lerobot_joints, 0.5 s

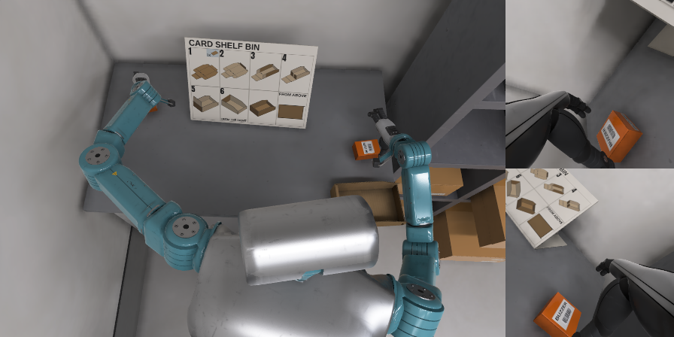R joints 39 20 -22 99 30 -74 3, 587 -161 115, 16 7 -98, 90 40 18, 96, tips 15 -34 109, 21 126 109, 5 128 111. L joints 70 70 -80 71 37 -50 49, 531 650 85, -6 36 -93, -87 -48 -13, 89, tips 15 5 125, 21 -99 125, 4 -99 125. Torso joints 315. Base. Camera -28 58 1167, 35 11 -93, 30 -95 -1
{"right_j1.pos": 39.2, "right_j2.pos": 19.7, "right_j3.pos": -21.6, "right_j4.pos": 99.3, "right_j5.pos": 30.0, "right_j6.pos": -73.9, "right_j7.pos": 2.9, "right_grip.pos": 100, "right_thumb_x.pos": 15.4, "right_thumb_y.pos": -33.6, "right_thumb_z.pos": 108.8, "right_index_x.pos": 21.4, "right_index_y.pos": 126.3, "right_index_z.pos": 109.3, "right_middle_x.pos": 4.5, "right_middle_y.pos": 127.6, "right_middle_z.pos": 110.7, "left_j1.pos": 69.9, "left_j2.pos": 70.4, "left_j3.pos": -79.6, "left_j4.pos": 71.0, "left_j5.pos": 36.8, "left_j6.pos": -49.8, "left_j7.pos": 49.3, "left_grip.pos": 93, "left_thumb_x.pos": 15.1, "left_thumb_y.pos": 5.0, "left_thumb_z.pos": 124.5, "left_index_x.pos": 21.2, "left_index_y.pos": -99.0, "left_index_z.pos": 125.3, "left_middle_x.pos": 3.8, "left_middle_y.pos": -99.0, "left_middle_z.pos": 125.2, "t1.pos": 315.1, "forward.pos": 0.0, "left.pos": 0.0, "turn_left.pos": 0.0}

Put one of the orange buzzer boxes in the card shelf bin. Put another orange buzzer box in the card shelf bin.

{"right_j1.pos": 38.6, "right_j2.pos": 19.8, "right_j3.pos": -21.7, "right_j4.pos": 98.9, "right_j5.pos": 29.8, "right_j6.pos": -73.0, "right_j7.pos": 2.6, "right_grip.pos": 100, "right_thumb_x.pos": 15.4, "right_thumb_y.pos": -32.6, "right_thumb_z.pos": 110.8, "right_index_x.pos": 21.4, "right_index_y.pos": 126.2, "right_index_z.pos": 110.3, "right_middle_x.pos": 4.6, "right_middle_y.pos": 125.6, "right_middle_z.pos": 112.6, "left_j1.pos": 70.0, "left_j2.pos": 70.4, "left_j3.pos": -79.6, "left_j4.pos": 70.8, "left_j5.pos": 37.0, "left_j6.pos": -49.8, "left_j7.pos": 48.9, "left_grip.pos": 92, "left_thumb_x.pos": 15.2, "left_thumb_y.pos": 4.9, "left_thumb_z.pos": 124.6, "left_index_x.pos": 21.1, "left_index_y.pos": -99.2, "left_index_z.pos": 125.6, "left_middle_x.pos": 4.0, "left_middle_y.pos": -99.6, "left_middle_z.pos": 125.2, "t1.pos": 315.0, "forward.pos": 0.2, "left.pos": 0.4, "turn_left.pos": 0.0}
